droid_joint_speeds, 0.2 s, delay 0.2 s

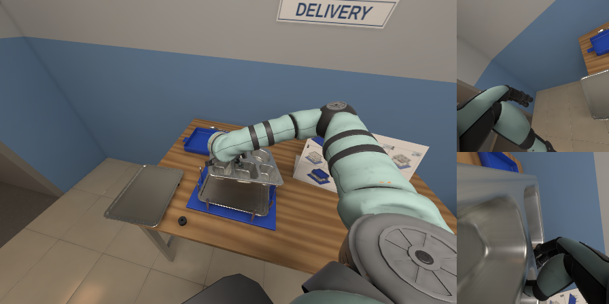R joints 85 63 -89 114 98 -128 140, 473 -300 172, -21 -40 -89, 85 -53 3, 23, tips 13 20 104, 24 55 105, 5 55 106. L joints 0 142 21 101 142 -63 46, 467 312 469, 0 0 -100, -100 0 0, 81, tips 13 10 103, 18 -89 104, 3 -90 105. Torso joints 262. Base. Head -27 37. Camera 126 -39 615, 64 -36 -68, -45 -89 5

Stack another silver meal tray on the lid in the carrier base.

[-0.02, -0.24, -0.17, -0.17, 0.14, 0.02, 0.37, 0.91, 0.000, 0.000, 0.000, -0.001, 0.004, 0.005, 0.000, 0.000, 0.000, 0.00, 0.01, 0.00, 0.00, 0.00, 0.00, 0.00, 0.00, 0.000, 0.000, 0.000, 0.000, 0.000, 0.000, 0.000, 0.000, 0.000, 0.000, 0.000, 0.000, 0.00, 0.00, 0.00]
